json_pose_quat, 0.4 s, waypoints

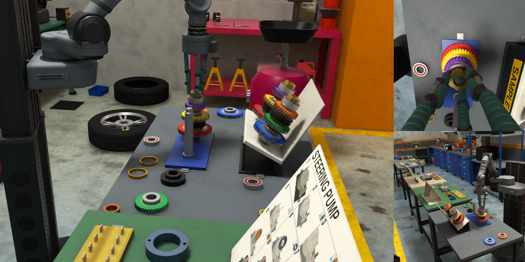R 493 -22 151, 0 0 -100, 89 45 0, 35. Base. Camera 216 -1430 583, 18 91 -38, 98 -19 2
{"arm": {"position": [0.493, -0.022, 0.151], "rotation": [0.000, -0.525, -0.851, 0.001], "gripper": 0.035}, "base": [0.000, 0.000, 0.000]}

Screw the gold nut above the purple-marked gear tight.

{"arm": {"rotation": [0.001, -0.842, -0.539, 0.001], "gripper": 0.026}}
